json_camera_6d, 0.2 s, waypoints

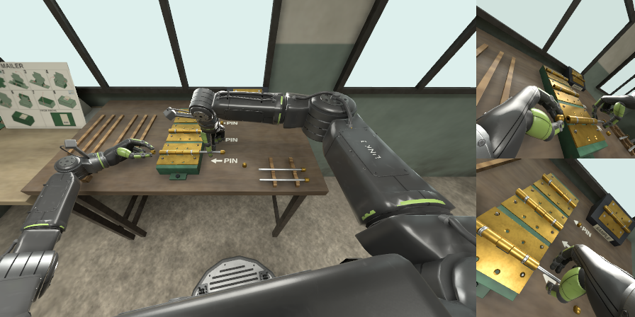R -103 -29 602, 1 84 54, -1 -54 84, 25, tips 15 26 124, 23 66 125, 7 67 125, -10 41 62, -22 40 57. L -335 -26 601, 96 17 20, 0 77 -64, 9, tips 15 -33 124, 24 -57 125, 6 -58 125, -10 -42 56, -22 -42 51. Base. Head -10 50. Camera 1318, 0 -64 -77
{"right": {"position": [-0.103, -0.029, 0.602], "rotation": [-1.000, 0.016, -0.008, -0.015, -0.539, 0.842], "gripper": 0.025, "thumb": [0.015, 0.026, 0.124], "index": [0.023, 0.066, 0.125], "middle": [0.007, 0.067, 0.125], "ring": [-0.010, 0.041, 0.062], "little": [-0.022, 0.040, 0.057]}, "left": {"position": [-0.335, -0.026, 0.601], "rotation": [0.265, -0.612, -0.745, -0.001, 0.772, -0.635], "gripper": 0.009, "thumb": [0.015, -0.033, 0.124], "index": [0.024, -0.057, 0.125], "middle": [0.006, -0.058, 0.125], "ring": [-0.010, -0.042, 0.056], "little": [-0.022, -0.042, 0.051]}, "base": [0.000, 0.000, 0.000], "head": [-0.178, 0.871]}

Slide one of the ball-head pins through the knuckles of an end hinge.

{"right": {"position": [-0.087, -0.029, 0.601], "rotation": [-1.000, 0.013, -0.002, -0.009, -0.618, 0.786], "gripper": 0.026, "thumb": [0.015, 0.025, 0.124], "index": [0.023, 0.067, 0.125], "middle": [0.007, 0.067, 0.125], "ring": [-0.010, 0.041, 0.064], "little": [-0.022, 0.040, 0.058]}, "left": {"position": [-0.335, -0.026, 0.601], "rotation": [0.265, -0.612, -0.745, -0.001, 0.772, -0.635], "gripper": 0.000, "thumb": [0.016, -0.042, 0.121], "index": [0.023, -0.053, 0.124], "middle": [0.006, -0.054, 0.124], "ring": [-0.010, -0.043, 0.056], "little": [-0.021, -0.042, 0.051]}, "base": [0.000, 0.000, 0.000], "head": [-0.177, 0.871]}
